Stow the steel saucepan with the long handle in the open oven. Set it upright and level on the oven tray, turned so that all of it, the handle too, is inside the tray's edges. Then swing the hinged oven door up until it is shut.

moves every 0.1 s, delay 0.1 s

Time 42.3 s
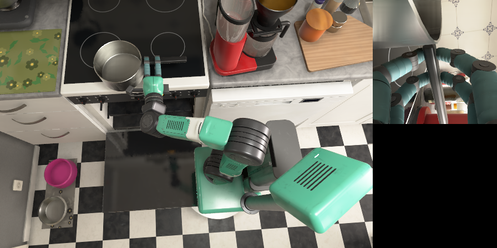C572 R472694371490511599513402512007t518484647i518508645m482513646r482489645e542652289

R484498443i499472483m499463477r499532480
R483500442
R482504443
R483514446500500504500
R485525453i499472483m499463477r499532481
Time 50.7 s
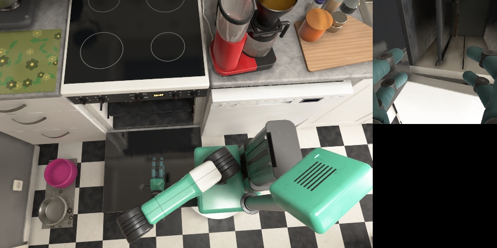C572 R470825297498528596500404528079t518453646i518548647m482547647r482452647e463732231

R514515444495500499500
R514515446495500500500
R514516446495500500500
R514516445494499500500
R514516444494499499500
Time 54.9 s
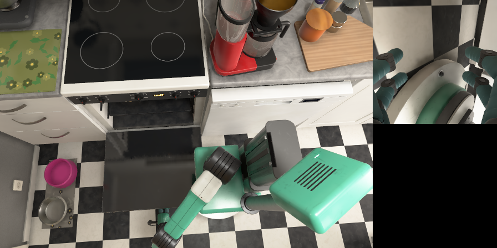C572 R471902251495568574496426568077t518453646i518546647m482547646r482452647e484786218

R500486502i500505499e498484500
R500478502m500505500e498476500
R500473502i500505500e497471499
R500470502e496467498
R500474502e497471499
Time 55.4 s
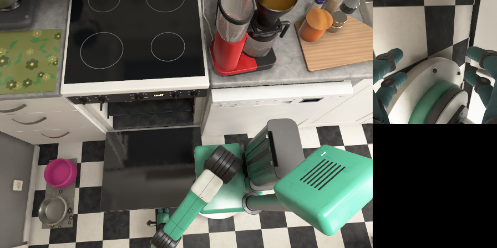C572 R471892251495568573496426568079t518453646i518548647m482549647r482452647e483776218

R500475502m500502500e498473499
R501476501e499475500
R500475501e499474500
R500475500i500503499m500501499e499474500
R500476501e499475500
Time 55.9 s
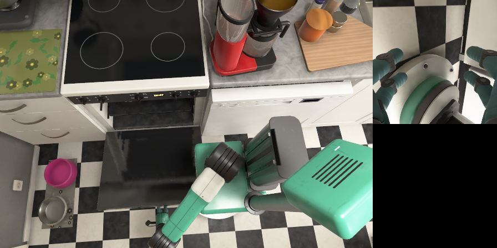C572 R471881252496568573496427568079t518453646i518548647m482548647r482452647e483764218

R501476500e500475499
R501476501e500476499
R501476500e500477499
R500477501m500504500e500477500
R500480501i500506500e501481501
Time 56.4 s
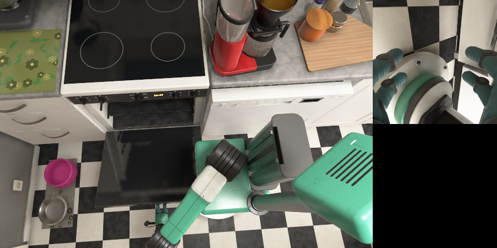C572 R471871252496569573496427568077t518453646i518546647m482546646r482452647e483755218

R500485501m500505500e502487502
hold
Ri500506499
Ri500506499m500505499
Ri500506499
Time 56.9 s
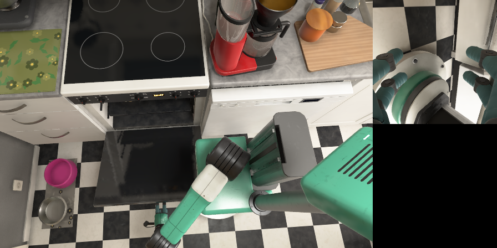C572 R471866252496568573496427568079t518453646i518547647m482547647r482452647e484750219

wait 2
R500492505502500500500
R500483511506500500500
R499470521511500501500
R498461529514500501500m500506500
R498455536516500501500i500508499m500507500
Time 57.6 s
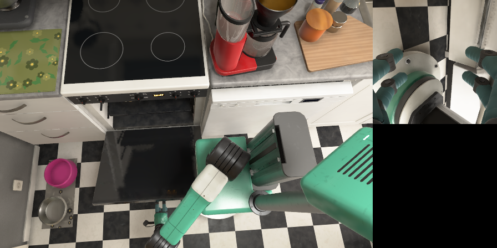C572 R470859256495561579496421561077t518453646i518546647m482546646r482452647e482745218

R498453539516500501500
R498453540515500501500i500508499
R498453541513500501500m500506499
R497454541511500501500
R497454543510500501500m500505499
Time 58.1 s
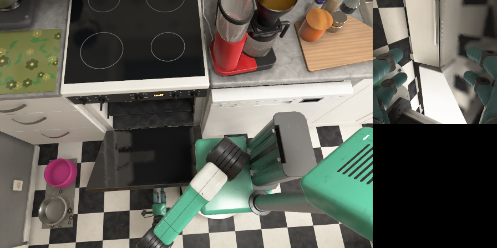C572 R469837275494540592497408540079t518453646i518548647m482548647r482452647e474735220

R497455544508500501500m500504499
R497456544506500500500
R497458546504501500500i500505499
R497460549504501500500
R497464550503500501500
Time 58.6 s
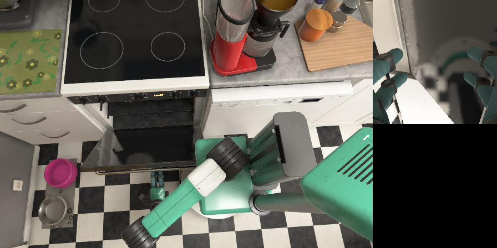C572 R468816296494529596498404529080t518453646i518549646m482549646r482452647e462722231

R497467552503500501500m500503500
R497469554503500500500i500504500
R496473555503500500500
R496477556502500501500
R496480558502500501500m500502500
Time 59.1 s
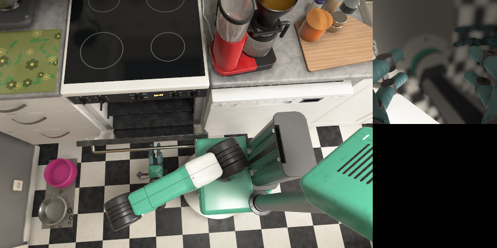C572 R467803319494524597498403524080t518453646i518549647m482549647r482452647e451715249

R496483558502500501500
R496487556503500500500i500503499
R496490552
R496494546502499501500i500503500
R497497538502499501500
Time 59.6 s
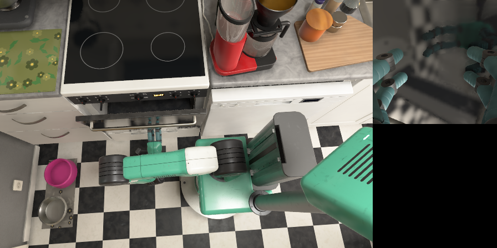C572 R465796348495519598498402519080t518453646i518549646m482548647r482452647e442713288

R498499528
R498499520m500501499
R498499514i500498500m500499500
R499500509i500497500m500498500
hold
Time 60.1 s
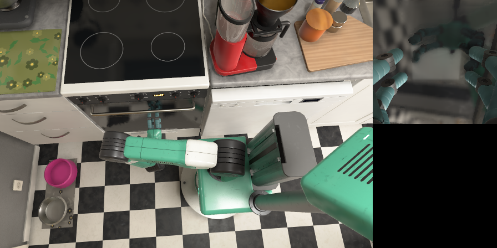C572 R464795359494517598499402517081t518453646i518550646m482549646r482452647e443713301

hold
R500501500i500497501m500499501
R500501492
R501502481m500498501
R502503467i500499500m500499500
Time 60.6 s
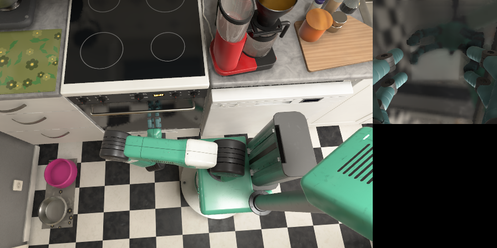C572 R464795359494517598499401517079t518453646i518547647m482548647r482452647e443713300

R503504458i500501500
R504504454
R504504456
R503503464
R501502474
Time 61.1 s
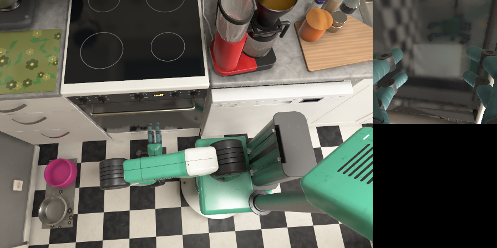C572 R466797337493517598499402517079t518453646i518547647m482547647r482452647e445715269

R501501487
hold
hold
hold
hold
